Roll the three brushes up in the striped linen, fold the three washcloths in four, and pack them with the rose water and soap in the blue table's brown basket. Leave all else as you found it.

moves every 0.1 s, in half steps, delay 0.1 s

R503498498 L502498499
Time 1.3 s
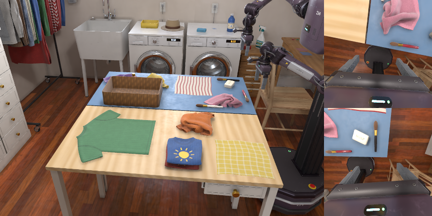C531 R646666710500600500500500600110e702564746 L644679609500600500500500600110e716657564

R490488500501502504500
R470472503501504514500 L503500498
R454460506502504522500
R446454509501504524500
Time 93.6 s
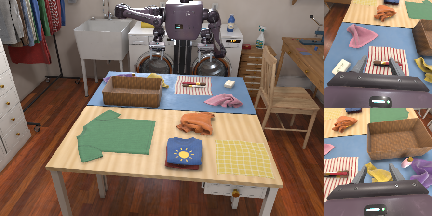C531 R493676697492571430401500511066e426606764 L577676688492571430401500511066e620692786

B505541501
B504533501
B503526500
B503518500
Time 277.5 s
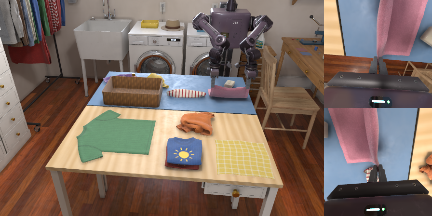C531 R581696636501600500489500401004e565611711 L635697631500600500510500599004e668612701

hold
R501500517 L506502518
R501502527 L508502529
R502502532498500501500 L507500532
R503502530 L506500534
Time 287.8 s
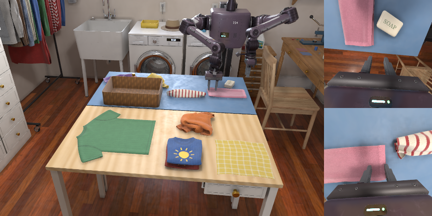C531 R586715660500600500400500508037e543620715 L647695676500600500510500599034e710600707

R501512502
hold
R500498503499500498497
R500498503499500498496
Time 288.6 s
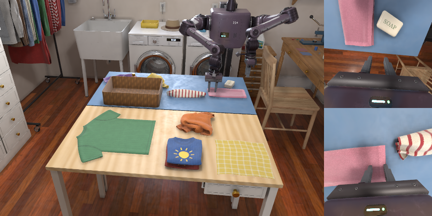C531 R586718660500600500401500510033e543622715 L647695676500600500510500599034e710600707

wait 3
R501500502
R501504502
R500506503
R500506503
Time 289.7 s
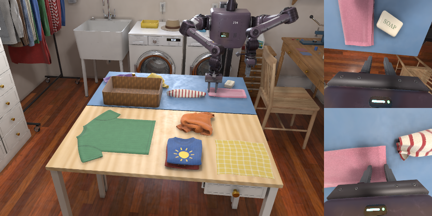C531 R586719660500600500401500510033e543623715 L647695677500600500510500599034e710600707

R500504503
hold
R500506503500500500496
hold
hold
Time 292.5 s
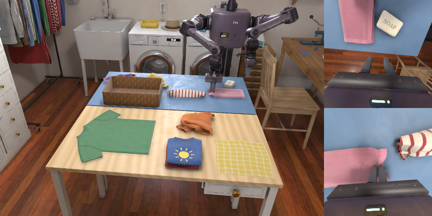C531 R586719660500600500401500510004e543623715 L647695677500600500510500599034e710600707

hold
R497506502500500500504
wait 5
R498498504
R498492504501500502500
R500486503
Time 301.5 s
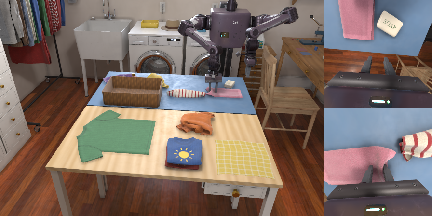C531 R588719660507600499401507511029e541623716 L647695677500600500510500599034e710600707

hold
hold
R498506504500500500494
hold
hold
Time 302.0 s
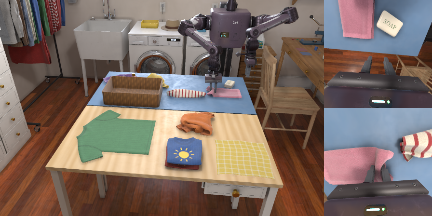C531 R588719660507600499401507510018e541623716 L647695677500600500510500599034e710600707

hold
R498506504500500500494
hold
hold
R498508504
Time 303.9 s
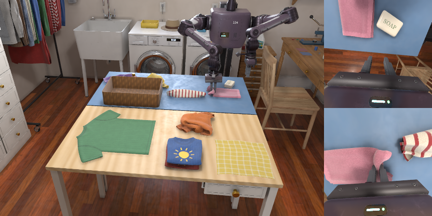C531 R588719660508600499401508510009e540623716 L647695677500600500510500599034e710600707

R497508502501500502497
hold
hold
R497500502500500503500
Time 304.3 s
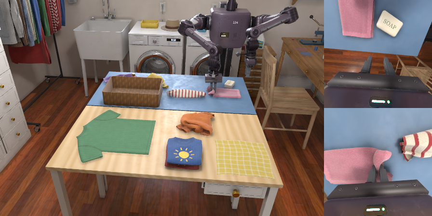C531 R588719660508600499401508510009e541623716 L647695677500600500510500599034e710600707

R497492502501500507500
R497484502501502507500
R500476503501502507497
R505470504501500507500
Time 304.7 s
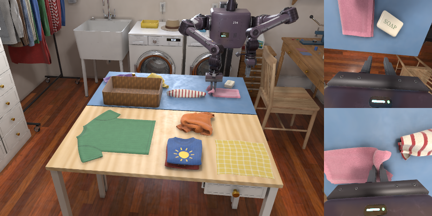C531 R588717660504600500401504511009e542622715 L647696676500600500510500599034e710600707

R511470501501498507500
R511476501
R508484501500500503500
R504490502
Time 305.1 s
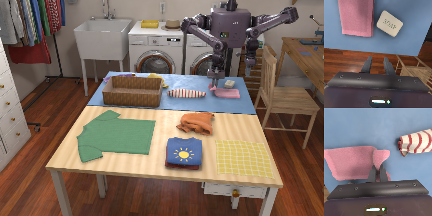C531 R590712660500600500401500511008e545619714 L647695676500600500510500599034e710600707

R501496502
hold
hold
R502484503
R507470502
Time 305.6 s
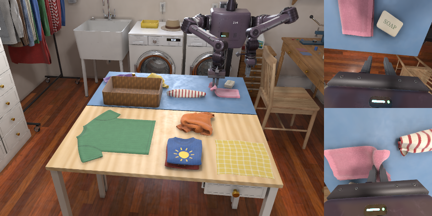C531 R590711660499600500401499511008e545618714 L647695676500600500510500599034e710600707

R508462501e513474500
R505462504e517462502
R504458502e514462505
R504456502e511470504
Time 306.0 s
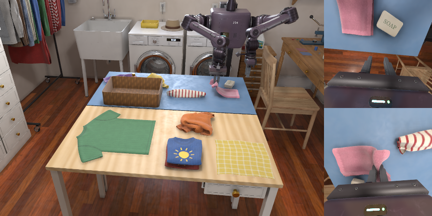C531 R591704660499600500401499511008e546613715 L647695676500600500510500599034e710600707

R501452502e512466506
R497450502e509466508
R494448502e506468511
R491448505e504468512
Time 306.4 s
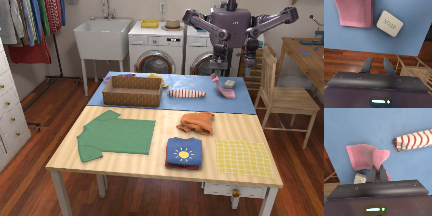C531 R592695660499600500401500511008e548605717 L647695676500600500510500599034e710600707

R486450505e505464514
R484452505e505468514
R484454502e504476512
R484458502e505474514
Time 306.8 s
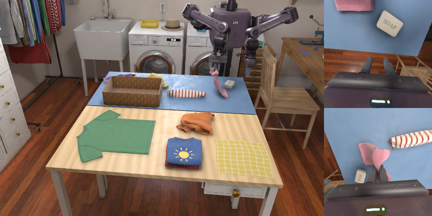C531 R589684660500600500401500511008e547597721 L647695676500600500510500599034e710600707

R484462502e508470514
R482464503e507476512
R480468503e503484510
R481472502
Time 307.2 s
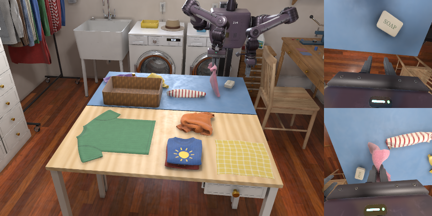C531 R585674660500600500401500511008e547591724 L647695676500600500510500599034e710600707

R488482501
hold
hold
hold
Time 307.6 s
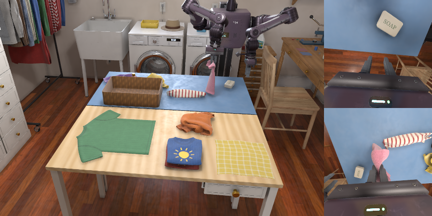C531 R583670660500600500401500511008e547589726 L647695676500600500510500599034e710600707

hold
hold
hold
hold
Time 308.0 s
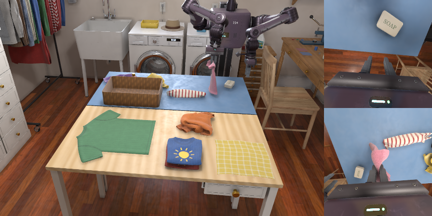C531 R583671660499600500401499511008e547589726 L647695676500600500510500599034e710600707

hold
hold
hold
hold
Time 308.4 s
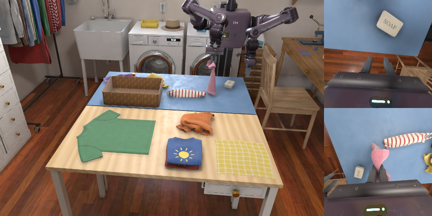C531 R583671660499600500401499511008e547589726 L647695676500600500510500599034e710600707

hold
hold
hold
hold
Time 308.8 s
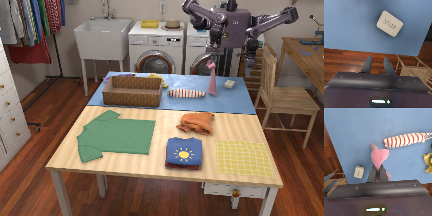C531 R583671660499600500401499511008e547589726 L647695676500600500510500599034e710600707

hold
hold
hold
hold
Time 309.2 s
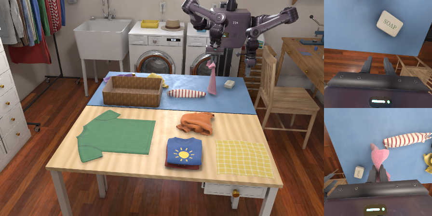C531 R583671660499600500401499511008e547589726 L647695676500600500510500599034e710600707

hold
hold
hold
hold
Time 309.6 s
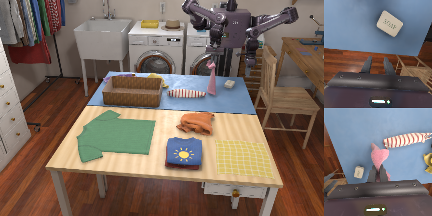C531 R583671660499600500401499511008e547589726 L647695676500600500510500599034e710600707

hold
hold
hold
hold
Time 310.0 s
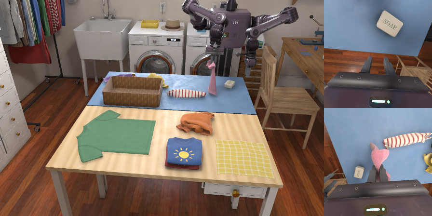C531 R583671660499600500401499511008e547589726 L647695676500600500510500599034e710600707

hold
hold
hold
hold
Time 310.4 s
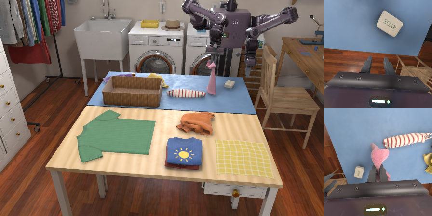C531 R583671660499600500401499511008e547589726 L647695676500600500510500599034e710600707

hold
hold
hold
R505510504500498500500
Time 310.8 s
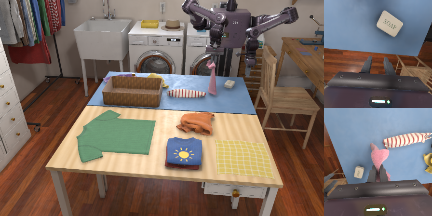C531 R583671660499600500401499511008e547589726 L647695676500600500510500599034e710600707

R511520501
R516524501
R517520502
R517520502
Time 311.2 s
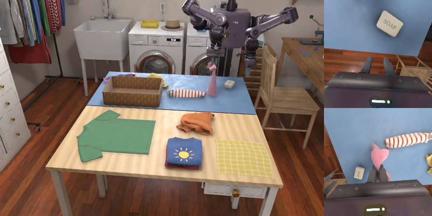C531 R585674660500600500400500510008e548591724 L647695676500600500510500599034e710600707

R520520503
R523518500
R526518500
R527518499
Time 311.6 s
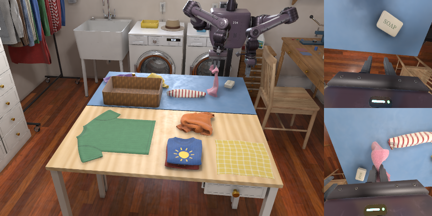C531 R589679660500600500401500510008e549593722 L647695676500600500510500599034e710600707

R529518498
R530518500
R528518501
R528520501
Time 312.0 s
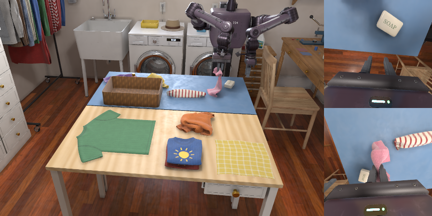C531 R595683659500600500401500510008e553596719 L647695676500600500510500599034e710600707

R528522501e526512488
R528522501e526512488
R527522499e526516488
R527522499e526518488
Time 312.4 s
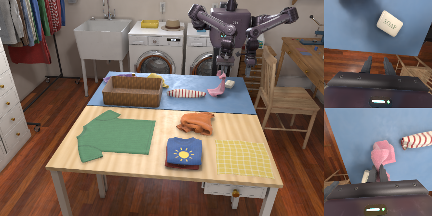C531 R602688658500600500401500510008e558598716 L647695676500600500510500599034e710600707

R526522500e524518489
R526522500e524518489
R524522499e527518489
R523520500
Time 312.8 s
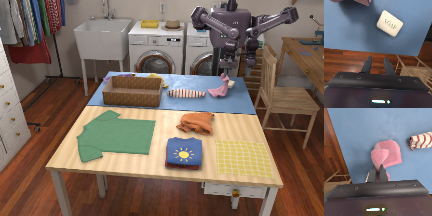C531 R608693657500600500401500510008e562602714 L647695676500600500510500599034e710600707

R523520500
R523518500499500498500
R521520501
R520518503
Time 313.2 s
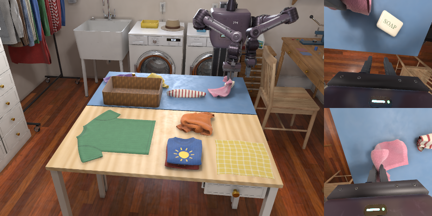C531 R613698657500600500401500510008e567605712 L647695676500600500510500599034e710600707

R520518503
R520518500
R517516499
R510510503
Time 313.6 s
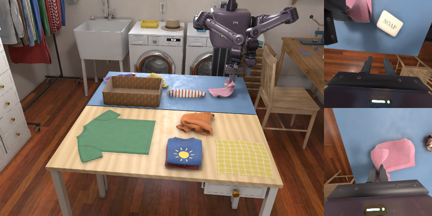C531 R618703656500600500401500510008e571608711 L647695676500600500510500599034e710600707

hold
hold
hold
hold
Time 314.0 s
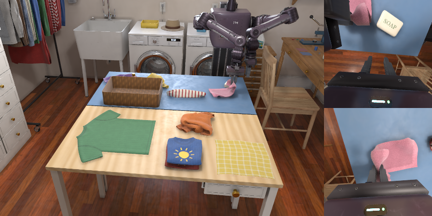C531 R619704656500600500401500510008e572610710 L647695676500600500510500599034e710600707

hold
hold
R497498502
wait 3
L515498509
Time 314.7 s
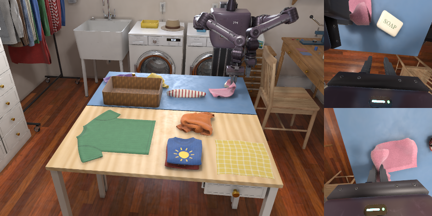C531 R619704656500600500401500510008e572609710 L647695676500600500510500599034e710600707

L531496517
L540494522
R502498503501500502500 L544492524
R504498502 L547494524
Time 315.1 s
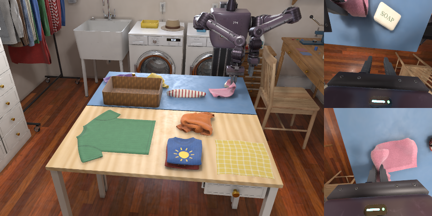C531 R619704656500600500401500510008e572609710 L654695680500600499510501599034e716600709

R506498501 L551494524
R506498501 L552492525502500499500e543498530
R508498501 L554492527e543500533
R513500500 L552492525e544504534
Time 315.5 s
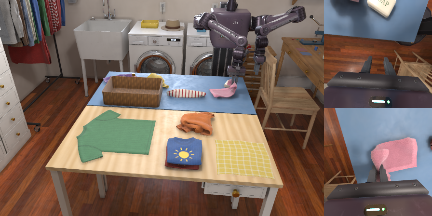C531 R621704656500600501401500510008e574610710 L666693684500600500510500599034e727600716

R520500500 L548492523
R533498497 L543494520
R543498497 L536494517500500500500
R548500496 L532496516
